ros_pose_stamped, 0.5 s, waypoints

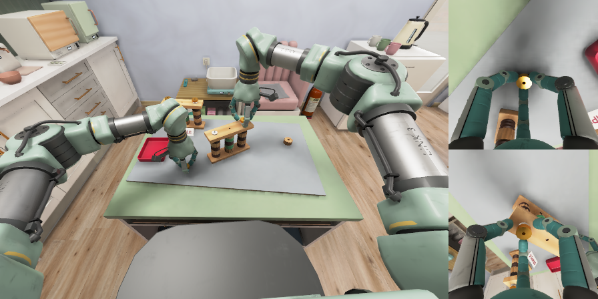R 610 -108 164, 1 0 -100, -47 88 0, 40, tips 0 -28 147, 24 14 147, -24 14 147. L 508 123 24, 0 0 -100, 34 94 0, 23, tips 0 20 146, 17 -9 146, -17 -9 145. Base. Camera 107 -4 534, 69 -4 -73, -6 -100 0
right_pose: {position: {x: 0.6097, y: -0.1084, z: 0.1640}, orientation: {x: -0.243, y: 0.970, z: 0.000, w: 0.004}}
right_gripper: {position: 0.0398}
right_thumb: {thumb_x: 0.0000, thumb_y: -0.0281, thumb_z: 0.1468}
right_index: {index_x: 0.0245, index_y: 0.0135, index_z: 0.1469}
right_middle: {middle_x: -0.0239, middle_y: 0.0138, middle_z: 0.1470}
left_pose: {position: {x: 0.5075, y: 0.1233, z: 0.0243}, orientation: {x: -0.173, y: -0.985, z: 0.002, w: 0.001}}
left_gripper: {position: 0.0227}
left_thumb: {thumb_x: 0.0000, thumb_y: 0.0200, thumb_z: 0.1460}
left_index: {index_x: 0.0167, index_y: -0.0089, index_z: 0.1457}
left_middle: {middle_x: -0.0169, middle_y: -0.0092, middle_z: 0.1454}
base: {forward: 0.0000, left: 0.0000, turn_left: 0.000}

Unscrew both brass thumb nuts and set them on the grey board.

right_pose: {position: {x: 0.6097, y: -0.1083, z: 0.1640}, orientation: {x: 0.198, y: 0.980, z: -0.001, w: 0.003}}
right_gripper: {position: 0.0395}
right_thumb: {thumb_x: 0.0000, thumb_y: -0.0274, thumb_z: 0.1469}
right_index: {index_x: 0.0238, index_y: 0.0133, index_z: 0.1468}
right_middle: {middle_x: -0.0234, middle_y: 0.0133, middle_z: 0.1469}
left_pose: {position: {x: 0.5075, y: 0.1236, z: 0.0240}, orientation: {x: -0.173, y: -0.985, z: 0.002, w: 0.001}}
left_gripper: {position: 0.0078}
left_thumb: {thumb_x: -0.0010, thumb_y: 0.0154, thumb_z: 0.1441}
left_index: {index_x: 0.0127, index_y: -0.0064, index_z: 0.1439}
left_middle: {middle_x: -0.0118, middle_y: -0.0053, middle_z: 0.1432}
